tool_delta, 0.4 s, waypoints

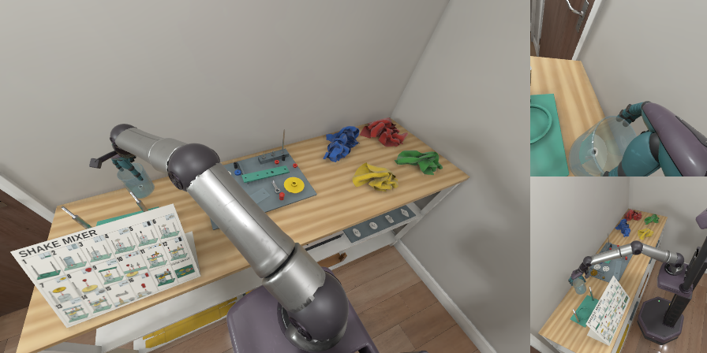R -510 610 552, 1 100 1, -85 0 53, 86, tips 15 -5 125, 24 96 125, 6 96 126, -10 43 56, -22 42 51. Base. Camera 833, 0 75 66, 100 0 0

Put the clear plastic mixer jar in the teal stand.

R632517539499499493485t500520502i499487501m500490500r500500500l500500500
